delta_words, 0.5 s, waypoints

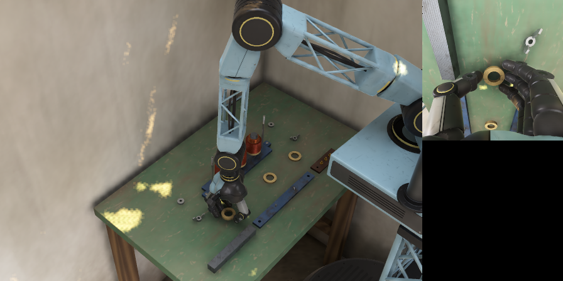R 47 1441 1132, 0 100 0, -74 0 68, 46, tips 0 -33 175, 30 28 177, 0 37 179, -30 26 177. Camera 2269, -1 70 71, 100 1 0

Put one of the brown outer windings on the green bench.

R right 29 up 89 away 41 open 29t500483501i500520502m500513499r500521501
